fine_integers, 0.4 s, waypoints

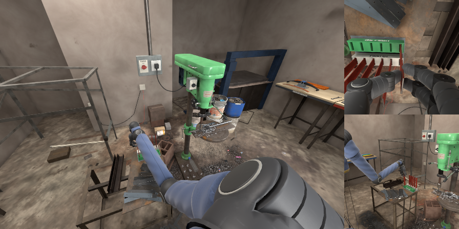R 951 -449 228, 27 -10 -96, 44 90 3, 0, tips 0 -9 175, 15 10 177, -15 9 177. Base. Head -45 32. Camera 122 -69 1083, 60 -60 -53, -71 -71 0
95095,-44924,22841,6520,27748,-496,0,0,-942,17533,1517,975,17730,-1517,913,17720,0,0,0,-7864,5577

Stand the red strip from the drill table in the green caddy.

96053,-45418,20680,6582,27999,-824,0,0,1658,16043,1517,-1104,16679,-1517,-1456,16445,7,0,2,-7839,5575
